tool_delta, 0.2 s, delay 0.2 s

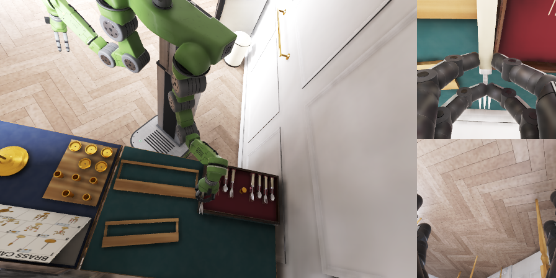R -637 911 983, -28 95 13, 33 23 -92, 126, tips 18 -74 147, 18 74 147, -18 74 147, -18 -74 147. L 194 967 153, -4 94 -33, 100 1 -9, 8, tips 18 11 147, 18 -13 147, -18 -5 145, -18 6 146. Base. Camera 1100, 20 88 43, 97 -22 0

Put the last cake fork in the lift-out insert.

R500500500500500500500 L571570490501500503492t500487494i500518492m500514492r500486493 B500500500
